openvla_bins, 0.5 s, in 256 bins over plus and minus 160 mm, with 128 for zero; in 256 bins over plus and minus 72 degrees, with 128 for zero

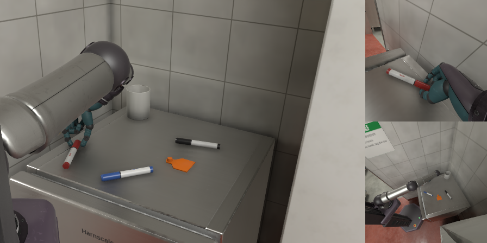R -303 59 1091, -6 99 11, -100 -6 -2, 10, tips 15 29 124, 16 65 125, 7 43 74, -10 40 66, -21 39 60. Camera 543, 6 -91 -42

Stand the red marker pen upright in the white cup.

128 120 125 128 128 128 0 128 134 126 129 122 126 128 127 126 129 128 126 128 128 126
